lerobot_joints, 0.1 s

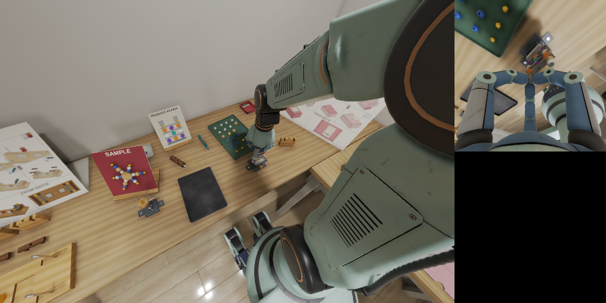R joints 16 -6 130 4 44 148, 291 -87 110, 0 -1 -100, -97 -23 0, 9, tips 0 -12 133, 10 6 133, -12 6 133. Torso joints 166. Base. Head -28 55. Camera 44 176 605, 51 -27 -82, -47 -88 0
{"j1.pos": 16.2, "j2.pos": -5.5, "j3.pos": 130.5, "j4.pos": 3.9, "j5.pos": 44.3, "j6.pos": 148.0, "grip.pos": 7, "thumb_x.pos": 0.0, "thumb_y.pos": -12.3, "thumb_z.pos": 132.5, "index_x.pos": 10.5, "index_y.pos": 6.5, "index_z.pos": 132.6, "middle_x.pos": -11.7, "middle_y.pos": 6.2, "middle_z.pos": 133.2, "t1.pos": 166.3, "forward.pos": 0.0, "left.pos": 0.0, "turn_left.pos": 0.0, "pan.pos": -27.9, "tilt.pos": 55.1}

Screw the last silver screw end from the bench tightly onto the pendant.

{"j1.pos": 16.2, "j2.pos": -5.2, "j3.pos": 130.3, "j4.pos": 4.0, "j5.pos": 44.5, "j6.pos": 119.8, "grip.pos": 11, "thumb_x.pos": 0.0, "thumb_y.pos": -15.4, "thumb_z.pos": 132.5, "index_x.pos": 12.7, "index_y.pos": 8.0, "index_z.pos": 132.6, "middle_x.pos": -13.5, "middle_y.pos": 7.5, "middle_z.pos": 133.0, "t1.pos": 166.3, "forward.pos": 0.0, "left.pos": 0.0, "turn_left.pos": 0.0, "pan.pos": -27.9, "tilt.pos": 55.1}
